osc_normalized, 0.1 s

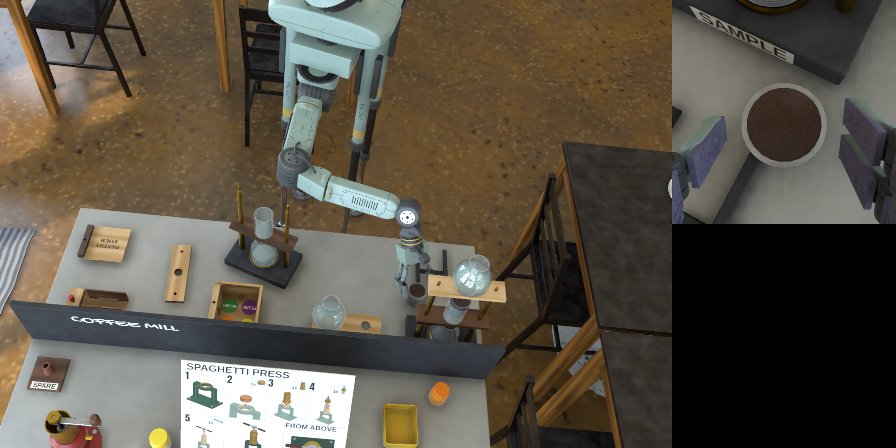R 705 500 75, 41 36 -84, 67 -75 0, 76. Base. Camera 1743 442 1730, -57 -12 -81, -32 95 8

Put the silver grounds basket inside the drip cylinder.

[0.000, 0.000, 0.000, 0.000, 0.000, 0.000, 0.26, 0.000, 0.000, 0.000]
